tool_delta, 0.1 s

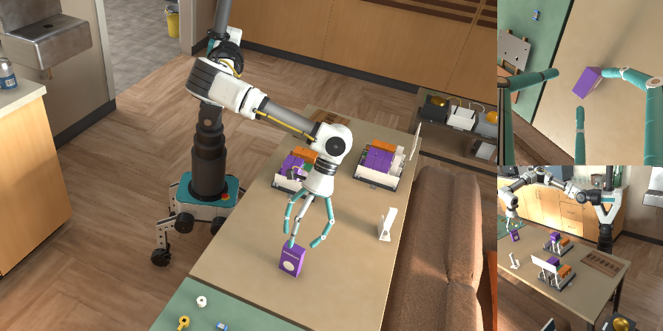R 201 851 749, -24 90 -36, 48 44 76, 78, tips 0 -45 200, 40 23 200, -39 23 200. Base. Camera 1781, 5 63 78, 100 -8 0

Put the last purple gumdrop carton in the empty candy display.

R498487503461499499499t500500500i499500500m501500500 B500500500
